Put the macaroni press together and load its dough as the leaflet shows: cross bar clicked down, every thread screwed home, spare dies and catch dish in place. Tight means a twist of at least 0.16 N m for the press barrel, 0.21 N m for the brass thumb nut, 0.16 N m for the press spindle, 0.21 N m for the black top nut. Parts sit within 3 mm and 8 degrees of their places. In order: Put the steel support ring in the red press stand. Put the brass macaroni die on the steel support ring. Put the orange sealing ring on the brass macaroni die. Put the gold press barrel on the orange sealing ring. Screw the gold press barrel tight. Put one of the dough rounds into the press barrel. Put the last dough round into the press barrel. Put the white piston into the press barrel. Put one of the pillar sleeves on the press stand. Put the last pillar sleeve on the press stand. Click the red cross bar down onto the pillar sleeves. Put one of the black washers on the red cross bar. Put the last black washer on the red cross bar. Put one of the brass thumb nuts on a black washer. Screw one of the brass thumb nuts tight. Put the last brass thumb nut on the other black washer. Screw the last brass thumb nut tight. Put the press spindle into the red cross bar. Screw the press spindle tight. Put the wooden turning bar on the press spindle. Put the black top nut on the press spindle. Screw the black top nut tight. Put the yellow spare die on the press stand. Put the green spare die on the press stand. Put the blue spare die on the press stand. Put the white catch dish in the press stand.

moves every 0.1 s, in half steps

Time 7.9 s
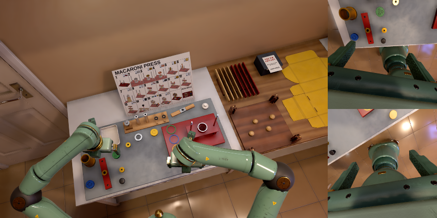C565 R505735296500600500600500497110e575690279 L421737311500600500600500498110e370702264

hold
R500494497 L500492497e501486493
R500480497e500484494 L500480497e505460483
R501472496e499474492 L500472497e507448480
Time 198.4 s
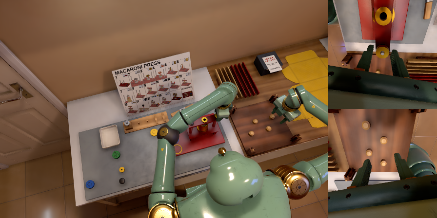C565 R621767363500600500547500412050e672724312 L546758362500600499493501600038e488726326

L479460479500488500500
L458474460500480500500
L437494444499472499500
L427508435499468499500
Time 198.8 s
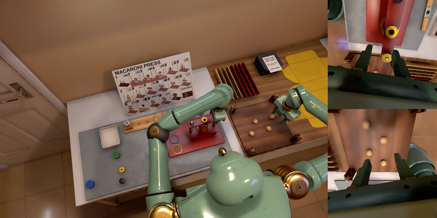C565 R621767363500600500547500412050e672724312 L537752354501600500479500598043e476720326

L421516435499464501500
L420520437499460501500
L420524440497458500500
L417526443497456500500
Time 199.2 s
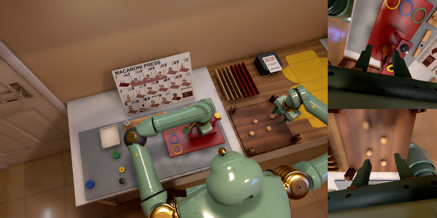C565 R621767363500600500547500412050e672724312 L520756341501600501451499587043e454719320

L415528446497454500500
L416530447497454500500e416512447
L416532450497454500500e417516440
L414532453497452500500e419516431
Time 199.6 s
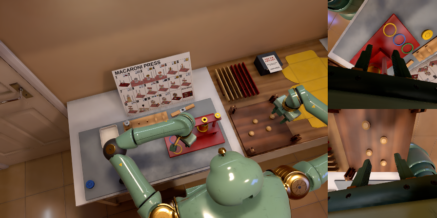C565 R621767363500600500547500412050e672724312 L501763330501600501424500565043e434722308

L414532456499450501500
L412532457499450501500
L411534459499452501500
L411536461499452501500
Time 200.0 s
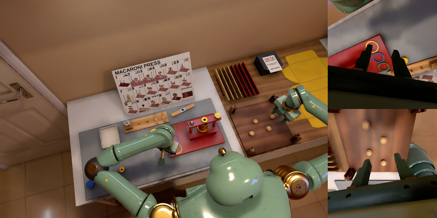C565 R621767363500600500547500412050e672724312 L482770320501600501406500533043e418725289

L411536464497452500500
L410534466497452500500
L410536469499454501500
L410538471500454503500
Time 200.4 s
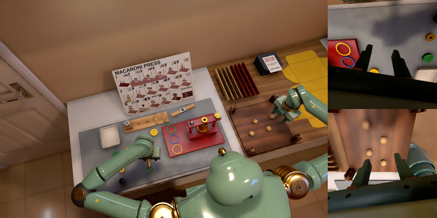C565 R621767363500600500547500412050e672724312 L462778313501600500400501497043e408729266

L408538474500456503500
L408538477499458501500
L409538479499462501500
L411540483501464501500
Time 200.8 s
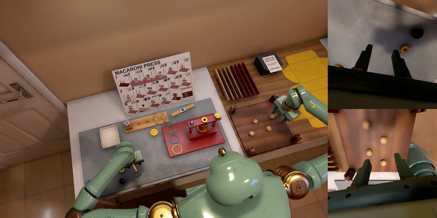C565 R621767363500600500547500412050e672724312 L442787308500600499406500465043e406731246

L416540487501466501500
L424540489499472501500
L446538495499480501500
L469532499501488501500
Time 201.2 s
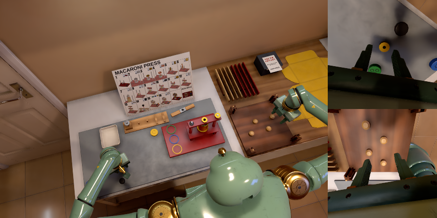C565 R621767363500600500547500412050e672724312 L426796306500600499416499446043e407730238

L487516499
L499504499
hold
hold
hold
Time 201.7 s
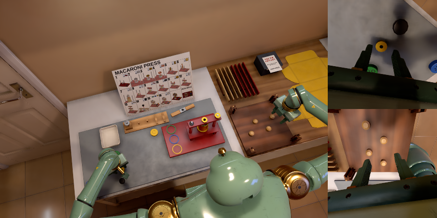C565 R621767363500600500547500412050e672724312 L424798306500600500417499444043e407730237

hold
hold
L501498501
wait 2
L501500499
L501504499
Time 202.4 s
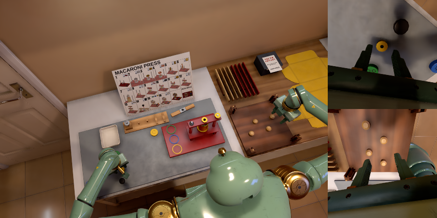C565 R621767363500600500547500412050e672724312 L424798306500600500417499444043e407731238

L501518499
L500534500500498500500
L500536500
L500528500501500501500
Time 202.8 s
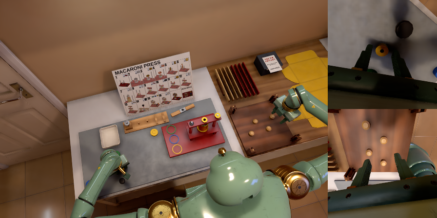C565 R621767363500600500547500412050e672724312 L424804306500600499418499443043e407732239

L501516499
hold
hold
L500498500500500500472
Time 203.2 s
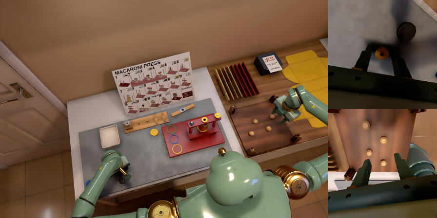C565 R621767363500600500547500412050e672724312 L424806306499600500417499444043e407732239

hold
hold
hold
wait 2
L504476501500498500500
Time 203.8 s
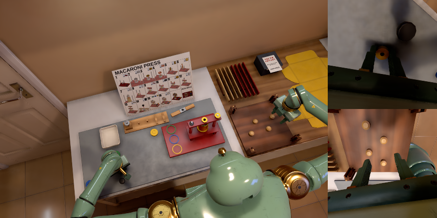C565 R621767363500600500547500412050e672724312 L424806306499600500417499444027e407732239

L512450505500494500500
L532438515500488500500
L553434528500482500500
L566436534499476499500
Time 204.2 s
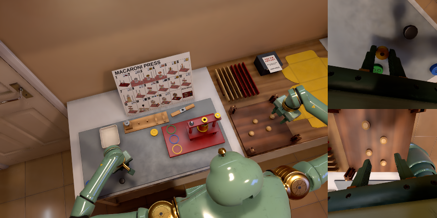C565 R621767363500600500547500412050e672724312 L431794309499600501423499436027e406731242

L573440538499474499500e499498571
L579444541500472500500e502490582
L580448542500470500500e507484589
L580450542499470499500
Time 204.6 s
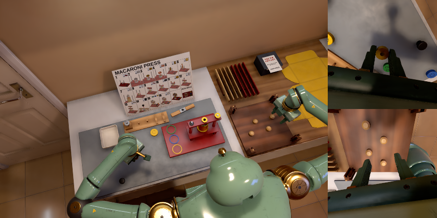C565 R621767363500600500547500412050e672724312 L448781318499600501439500421027e407730260

L580452542499468499500
L582452540500468500500
L582454540500468500500
L582454543501466499500
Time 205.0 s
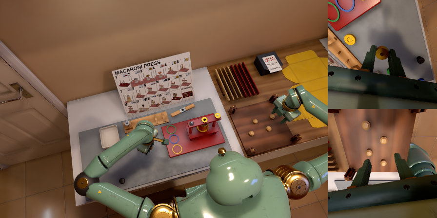C565 R621767363500600500547500412050e672724312 L466771328499600500459499409027e413722281

L582456543501466499500
L583456542501468499500
L585458543501468499500
L585460543500470500500
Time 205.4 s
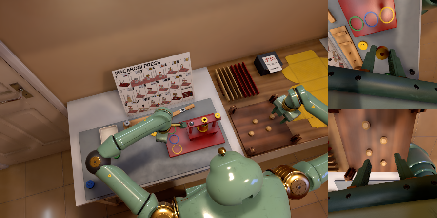C565 R621767363500600500547500412050e672724312 L485761338499600500484500401027e426711298

L585460543501472499500
L585462543501472499500
L583466545501474499500
L580472542501478499500
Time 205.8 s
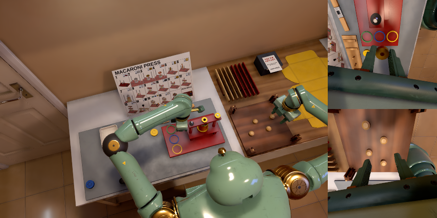C565 R621767363500600500547500412050e672724312 L504753348499600499505499400027e444702310

L570482535501482499500
L545502524503488500500
L522516514503494500500
L507514507
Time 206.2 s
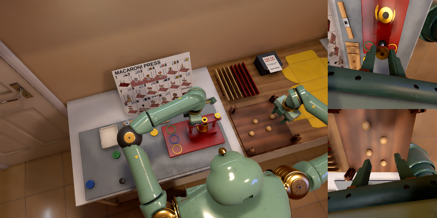C565 R621767363500600500547500412050e672724312 L515753353499600500515500401027e455700315

L501504501
hold
hold
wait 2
L499500499
